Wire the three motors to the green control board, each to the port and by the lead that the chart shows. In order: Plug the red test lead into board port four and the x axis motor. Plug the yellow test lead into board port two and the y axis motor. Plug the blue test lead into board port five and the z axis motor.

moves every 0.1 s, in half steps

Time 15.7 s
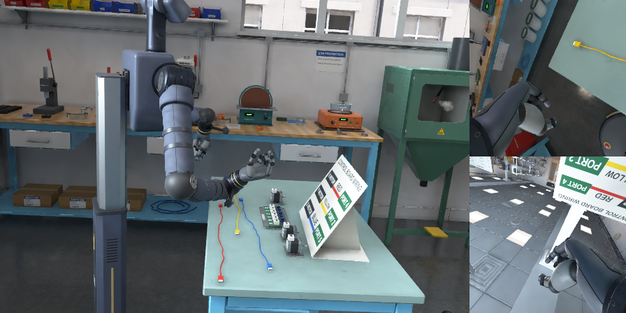C514 R529590614509410458599511498014t515526624i515567626m506544574r490540566l479539560e464606573 L467635764462591483475473407013t515473625i515433625m506456574r490460566l479461560e408584787

R480540446548502502500e429518522 L529504434506538511500e601474518
R480540441548502504500e424514524 L528506436508538510500e609468511
R480542441549502501500e430506519 L528508436510538509500e611470500
R480546439549504501500e446500509 L526510437510538509500e612474486
R482548439549504501500e441496509 L527510439512538508500e608478475
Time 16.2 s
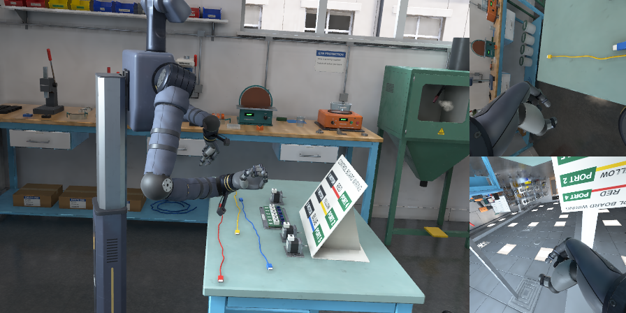C514 R523602597509438422599512502014t515526624i515567626m506544574r490540566l479539560e446609577 L475637747452588508445477419013t515473625i515433625m506456574r490460566l479461560e438577788

R484552438551502500500e444492504 L528512438513538506500e606482463
R482556439552502502500 L528514438512538504500e600486453
R482560439550502503500 L527518439514538503500e594490442
R482564439549502501500 L527520439516538503500e585496435
R480568441549504501500 L527524439517538500500e576502427
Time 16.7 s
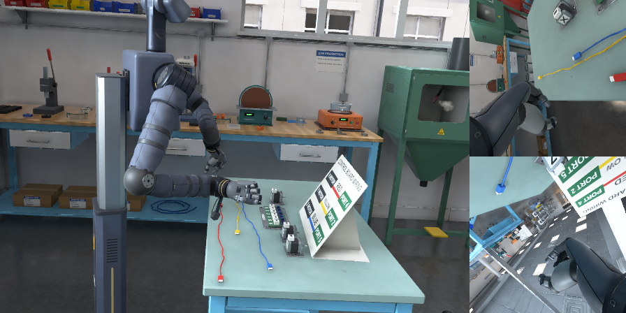C514 R518620579507481402599512505014t515526624i515567626m506544574r490540566l479539560e434604574 L483641732457582537420484442013t515473625i515433625m506456574r490460566l479461560e465574774

R477572444550504503500 L527528441517538500500e565506423
R474574446551502500500 L525532442517538500500e553510419
R471574449551502498500 L524536442518536498500e542518416
R468572452549504499500 L521538441519536495500e533522415
R464570454548504497500 L520538444518534496500e520526422
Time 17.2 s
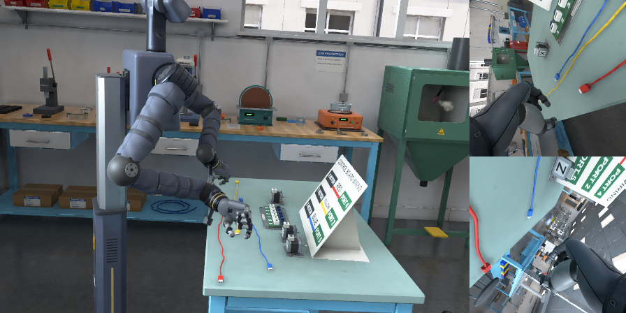C514 R511642564504528404599509507014t515526624i515567626m506544574r490540566l479539560e424595566 L491650717476573564405493471013t515473625i515433625m506456574r490460566l479461560e479578751

R460566455547506493500 L517538449518532496500e509530431
R460556459542506493500 L516536456515528494500e498534441
R462546465537506491500 L512532464513524495500e490534455
R471532474527506492500 L507524474509518497500e487528471
R482520485516504496500 L505516483506512498500e489520483
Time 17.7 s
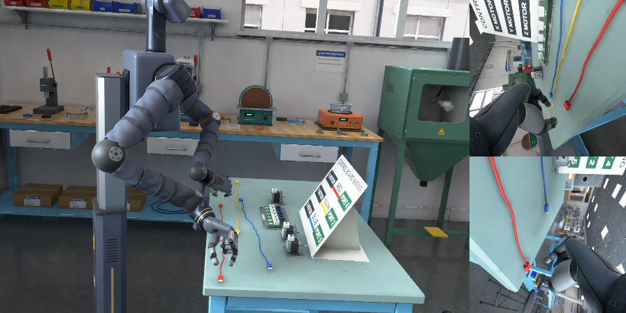C514 R501658554502560420600501503014t515526624i515567626m506544574r490540566l479539560e416583561 L495658706495564577400499494013t515473625i515433625m506456574r490460566l479461560e478586737

R492510495508502499500 L504508492e490512495
Le491510503
hold
Le490510508
hold
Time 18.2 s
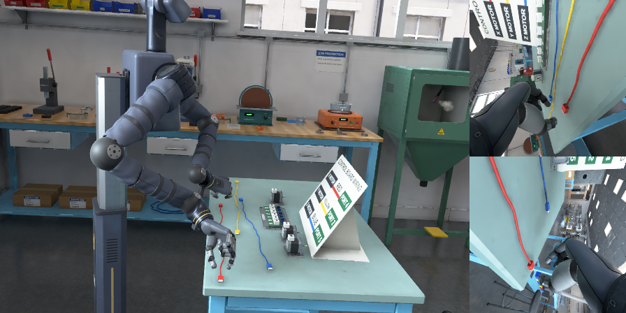C514 R500660554502563422600500502014t515526624i515567626m506544574r490540566l479539560e415582560 L496659705497563578400500497013t515473625i515433625m506456574r490460566l479461560e476589737

hold
hold
R499506498 L500506500
R499512498500498500500 L499512498e487514500
R499518498 L499520496499502498500e477526500
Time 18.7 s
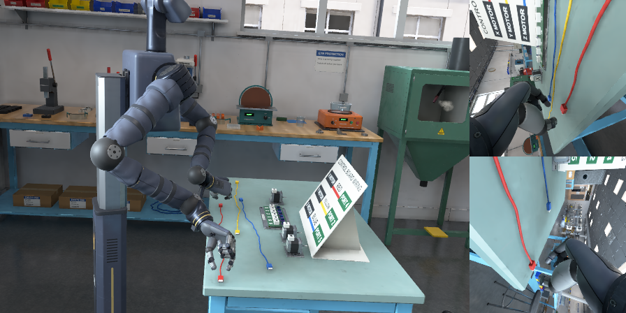C514 R500661553502563422600500503014t515526624i515567626m506544574r490540566l479539560e415583560 L496661704497563578400500497013t515473625i515433625m506456574r490460566l479461560e474591737

R499524498 L497526497e472528500
R499526498 L497526497e475526496
R500526500 L497524499e480520497
R500520500 L500520500e482516498
R500514500 L501514502e485512499
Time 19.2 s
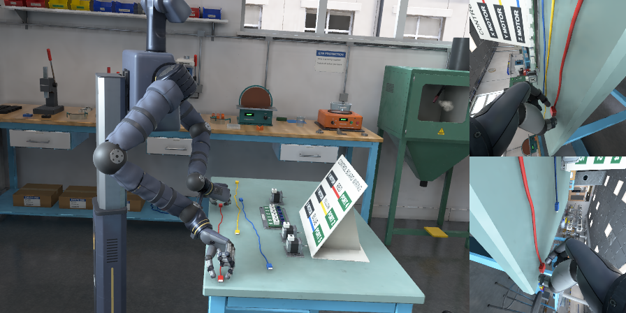C514 R500667553502563422600500503014t515526624i515567626m506544574r490540566l479539560e417586562 L495667704498563578400500497013t515473625i515433625m506456574r490460566l479461560e468597736

L501508502500500500500e492508501
hold
hold
Lt501501500
Rt500503501i500494500 Lt501494500i500503501
Rt500504501
